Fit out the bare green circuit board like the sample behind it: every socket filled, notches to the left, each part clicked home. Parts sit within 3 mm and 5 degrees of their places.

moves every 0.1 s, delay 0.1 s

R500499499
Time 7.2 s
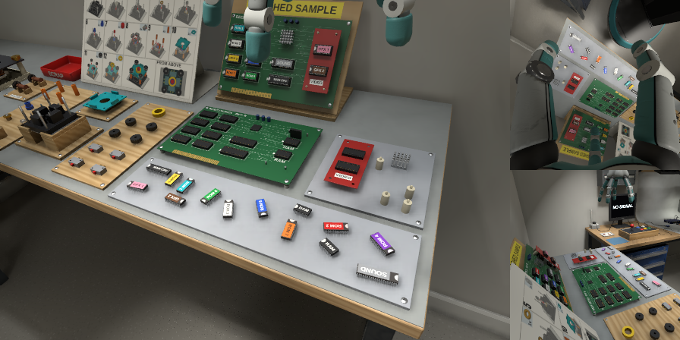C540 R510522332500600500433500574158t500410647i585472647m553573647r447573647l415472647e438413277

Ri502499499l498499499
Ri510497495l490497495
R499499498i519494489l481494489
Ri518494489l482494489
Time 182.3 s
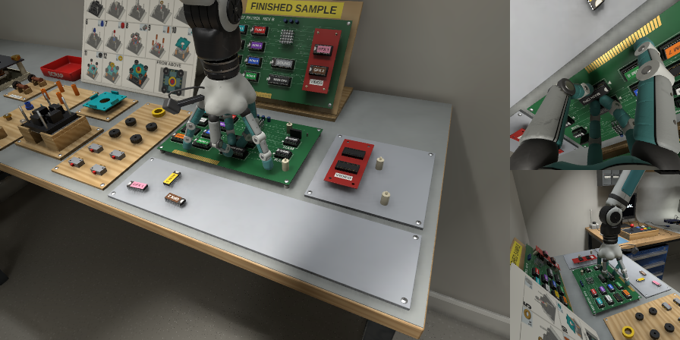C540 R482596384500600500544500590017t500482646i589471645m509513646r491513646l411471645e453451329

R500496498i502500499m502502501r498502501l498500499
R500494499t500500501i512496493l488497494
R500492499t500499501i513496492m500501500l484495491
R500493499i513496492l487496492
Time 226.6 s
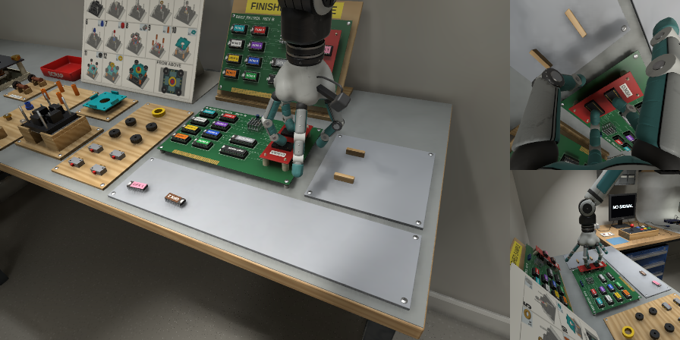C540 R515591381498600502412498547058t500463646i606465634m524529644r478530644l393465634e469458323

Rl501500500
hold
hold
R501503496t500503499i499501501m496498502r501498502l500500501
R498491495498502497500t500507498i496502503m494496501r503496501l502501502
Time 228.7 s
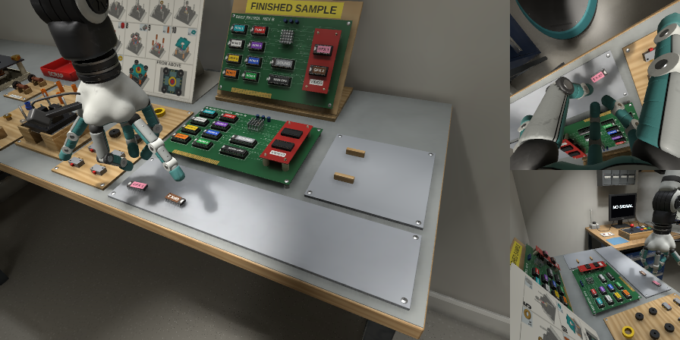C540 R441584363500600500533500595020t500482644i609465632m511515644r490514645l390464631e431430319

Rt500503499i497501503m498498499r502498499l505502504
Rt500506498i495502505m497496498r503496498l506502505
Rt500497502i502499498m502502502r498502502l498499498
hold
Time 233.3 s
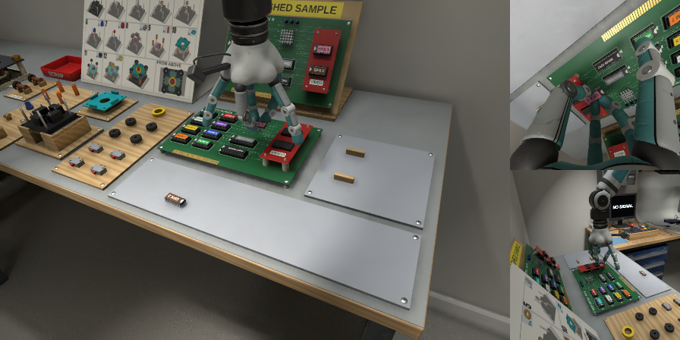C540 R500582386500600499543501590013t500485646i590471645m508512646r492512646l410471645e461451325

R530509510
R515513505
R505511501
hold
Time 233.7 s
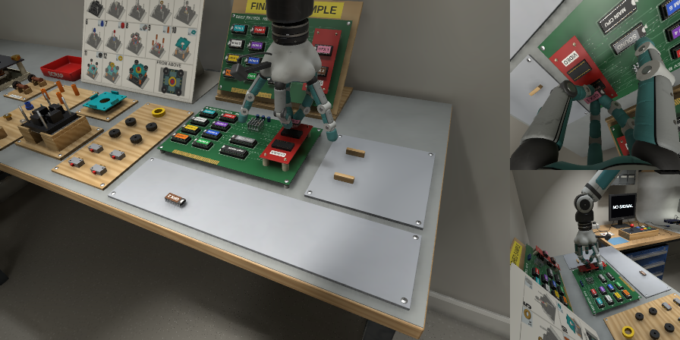C540 R511587390500600500545500589013t500485646i590471645m508512646r492512646l410471646e465459327

hold
hold
R500499499
hold
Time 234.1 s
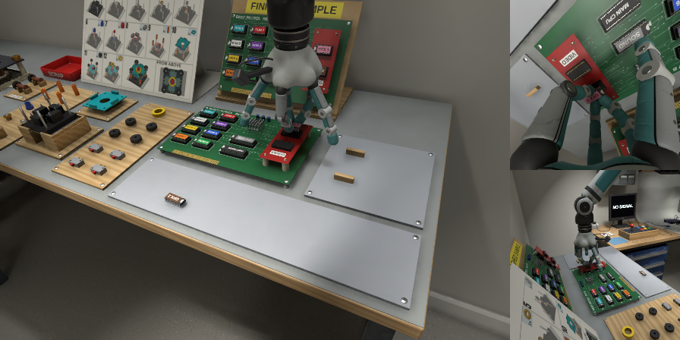C540 R512588390500600500545500589013t500485646i590471645m508512646r492512646l410471645e465459327

Rm498493497r502493497l499500499
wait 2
R499500498500501500500l501500500
R499502498500502500500
R500503498
R500503499
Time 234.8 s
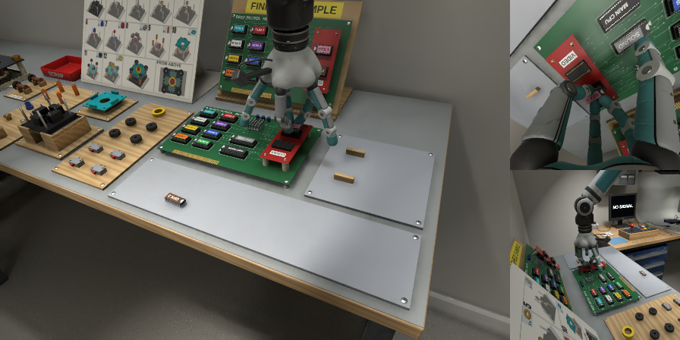C540 R511589390500600500546500589013t500485646i590471645m508511646r492512646l411471645e465459327

R500502499
R500502499
hold
hold
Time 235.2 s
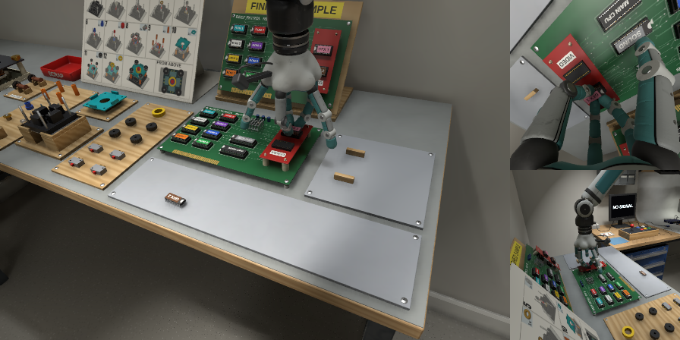C540 R511590390501600500546500589013t500485646i590471645m508511646r492511646l411471645e466460327

hold
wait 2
Rt500504498m499497498r501497498
Rt500499500m500499500r500499500
R499500498m500501500r500501500
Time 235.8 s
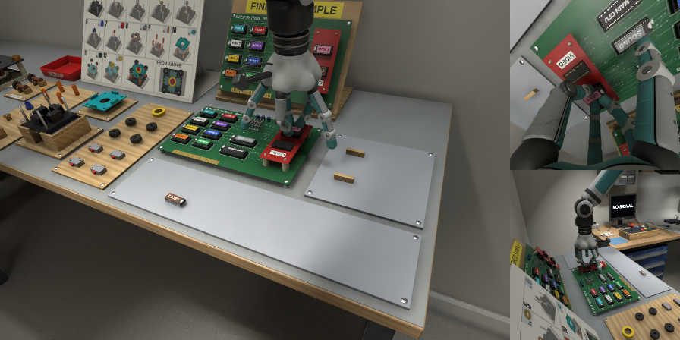C540 R511590390501600500546500589014t500483647i590471645m509511646r492511646l411471645e466460327

Rm501501500r499501500
Rt500500499m501501500r499501500
Rt500499500m502501500r499501500
Rt500498500m502502500r498502500
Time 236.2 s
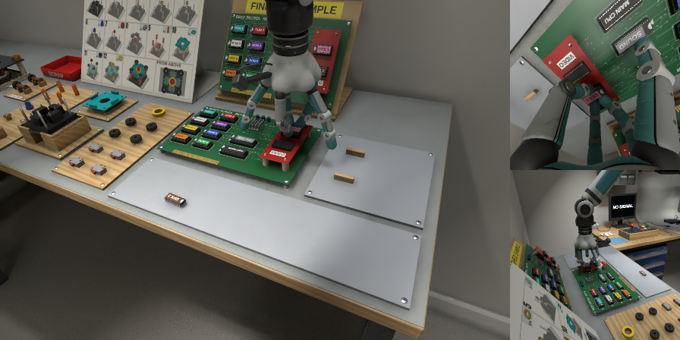C540 R511590390501600500546500589017t500482646i590471645m509513645r491513646l411471645e466460327

Rm503502500
R500498499r498502501
R500496499t500501500m502502501r498502501
R500494499i502499499m501501501l498499499
R500492498t500501500i512496493l488496494
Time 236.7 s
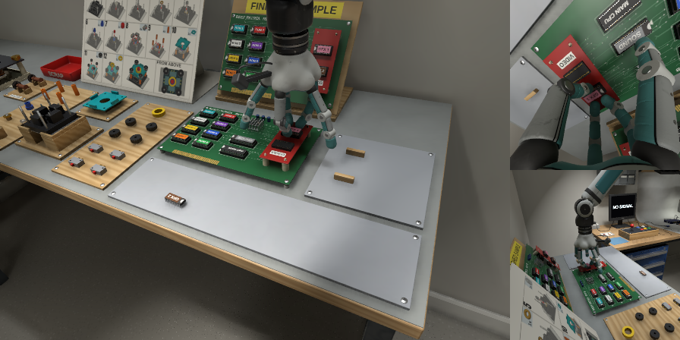C540 R511589390500600500546500589021t500482646i590471645m511515646r489515646l411471645e465459327

R501492498t500499500i513496492l484495491
R501495499i513496492m500501500l483494488
Ri512496491
Ri510497492l491497493
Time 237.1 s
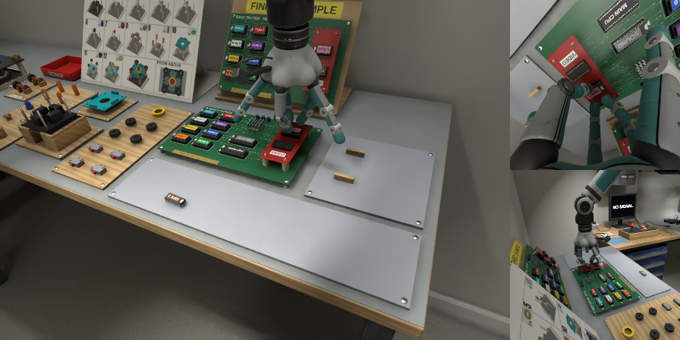C540 R511587390500600500546500589022t500481646i604466637m512515646r489515646l395466635e465458327

Ri505498495
Ri504499496
Rl499500499
Ri502499498
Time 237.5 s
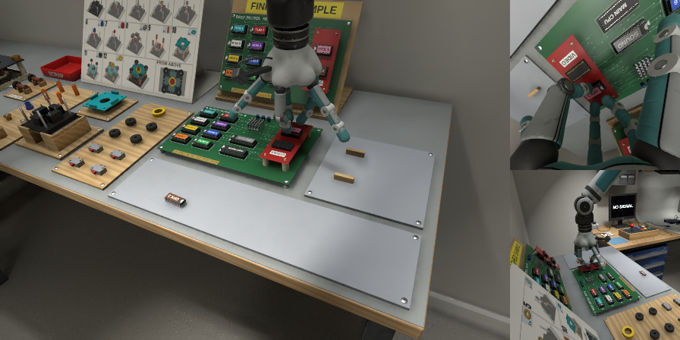C540 R511587390500600500546500589022t500481646i612464630m512516646r489515646l388464630e465458327

hold
R499499497t500503500m498498500r502498500
R498499495t500504500m497497500r503496500
R498499493t500504500m497496500
R497499492t500501499m499499499r501499499
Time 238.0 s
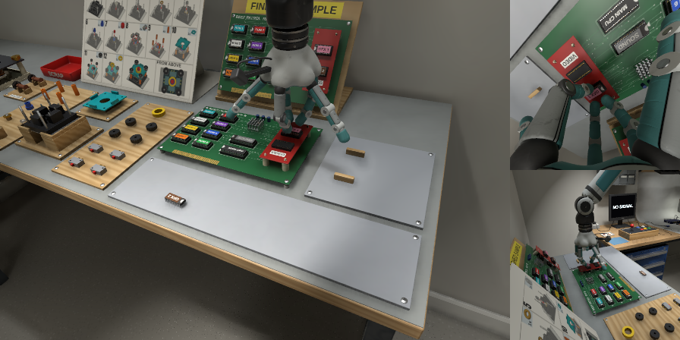C540 R511587389501600500546500589017t500484646i613463629m510514647r491513647l388463629e465457326

R498500493t500502499i497501503m499498499r501499499l503501503
R499500496t500499500i500501500m501500500l499500500
R499501498t500501500i498501502m499499500r501499500l502501501
R499503499i497501503l502501502
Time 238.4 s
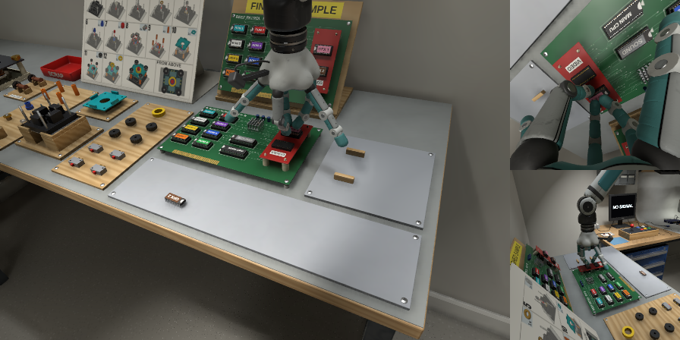C540 R510588387500600500546500589014t500485646i611464630m509512646r492511646l388464630e465457326

R499505498i496501504
R499507497
R499510495i499500500l499500499
R498514494
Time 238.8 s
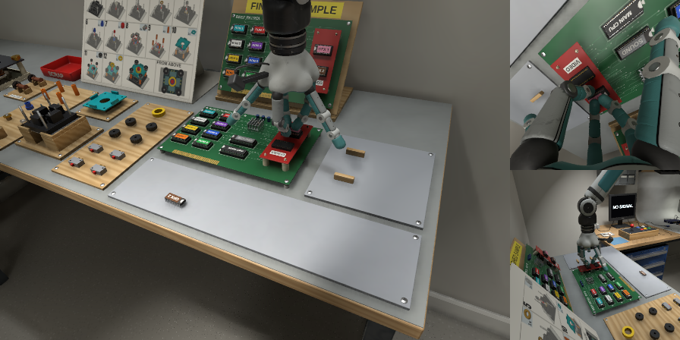C540 R510589387501600501546499589010t500486646i608465634m509510645r492509645l391465633e465457326

R497515493
Rl499499499
hold
Ri504499497
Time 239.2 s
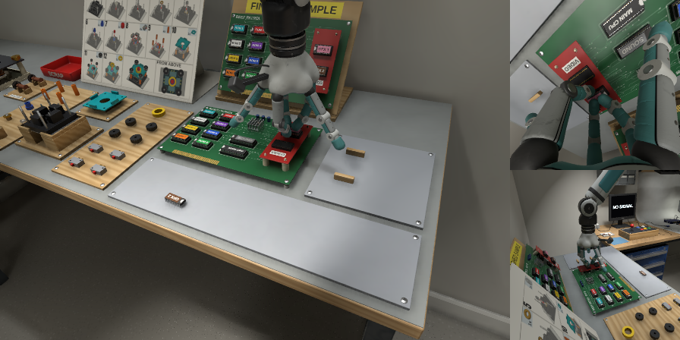C540 R510589388502600502546497589009t500486646i605466636m509509644r492508644l393465634e465457326

hold
hold
R497516492
R496517492
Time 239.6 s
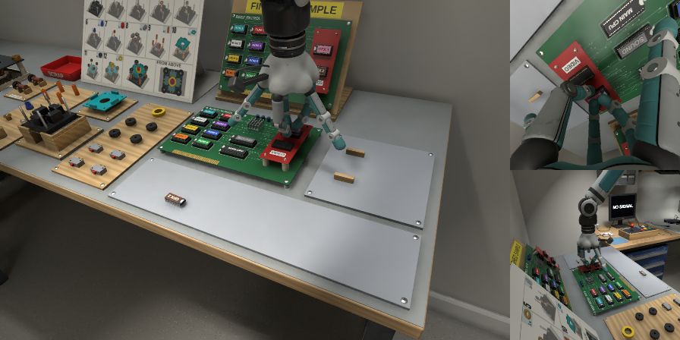C540 R510589388502600502546497589009t500486646i608465634m509509644r492508644l392465634e465457326

R496518491
R496519490
R495520490
hold
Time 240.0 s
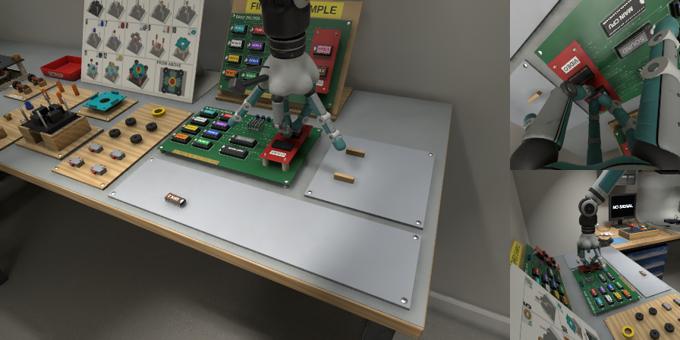C540 R510590388502600503546496589009t500486646i608465633m509508643r492508643l392465634e465457326

R495519490
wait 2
R495508490m500503503l499500499
R494496489t500497500i502499498m501505503r498506503l497499498
R487480485t500494501i504499496m504506502r496506502l496499496
R477467481499501501500t500494501m504505501r495506501
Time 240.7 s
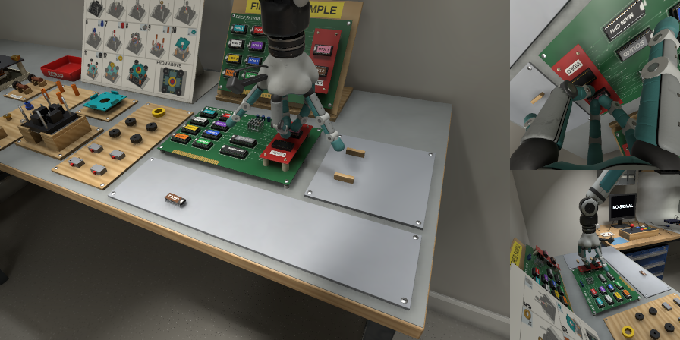C540 R509588385501600500546499589014t500484646i609465633m509512646r492512646l391465633e463453324

R463473473t500496501i504499496l496499497
R453489466500502500500
R449498463
R449499462499502501500
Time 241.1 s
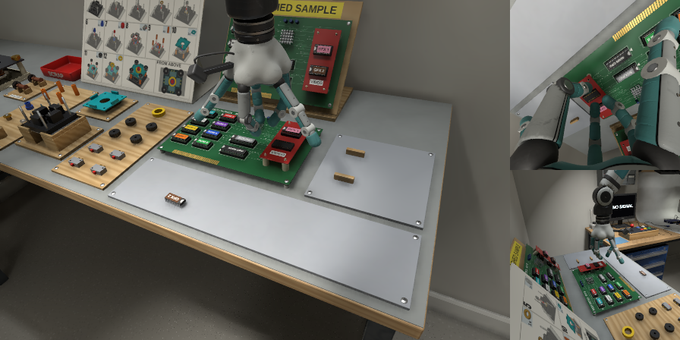C540 R491579374501600501548499588025t500479647i609465633m512517646r488517646l387463629e453437317

R449499462
R450500463500501500500
R456502466500501500500
R464505472500501501500
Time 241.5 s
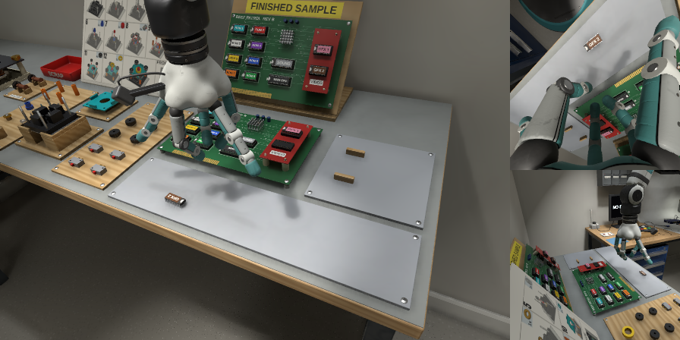C540 R469580359501600500550499587026t500479647i609465633m512517646r488517646l387463629e443428312

R477510482500501501500
R489514491
R497510497
hold
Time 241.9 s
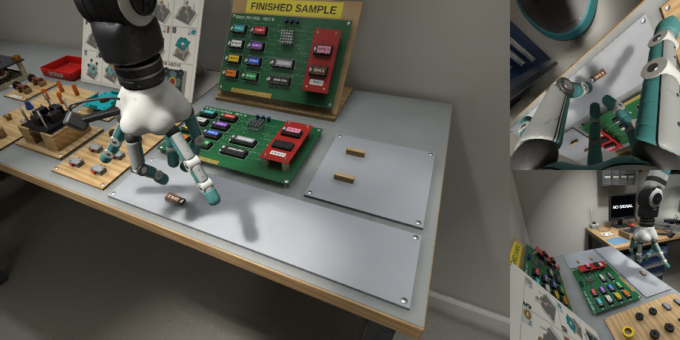C540 R460584352500600500551500586026t500479647i609465633m512517646r488517646l387463629e442429313

hold
hold
hold
hold
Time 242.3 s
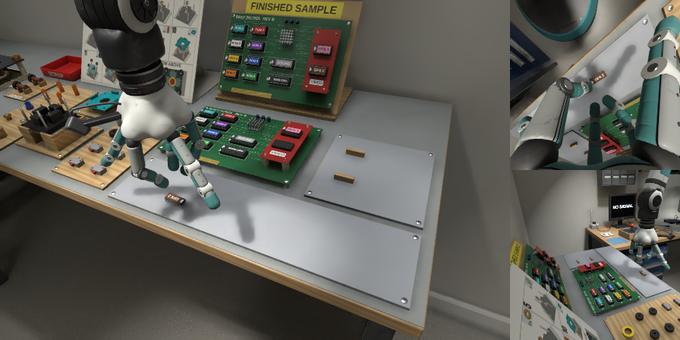C540 R460584353500600500551500586026t500479647i609465633m512517646r488517646l387463629e442429313

R498507500
R496516501
R495525502
R495529502
